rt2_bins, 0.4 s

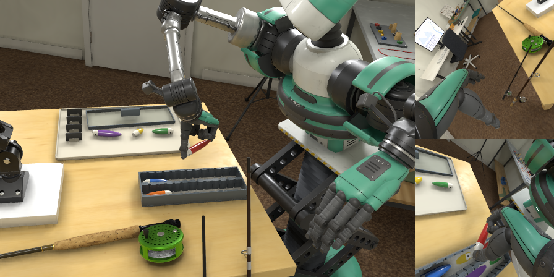R 395 -89 831, 1 0 -100, -87 -48 -1, 62, tips 13 1 124, 21 42 63, 3 115 125, -10 38 59, -21 38 54. L 387 400 967, 0 1 -100, -100 0 0, 96, tips 15 12 123, 21 -106 124, 4 -106 125, -13 -107 122, -28 -104 102. Base. Camera 867 733 1428, -45 -73 -52, -87 48 9

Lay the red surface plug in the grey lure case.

0 116 154 114 129 129 32 128 128 128 128 128 128 128 128 128 128 128 128 128 128 128 128 128 128 128 128 128 128 0 128 128 128 128 128 128 128 128 128 128 128 128 128 128 128 128 128 128
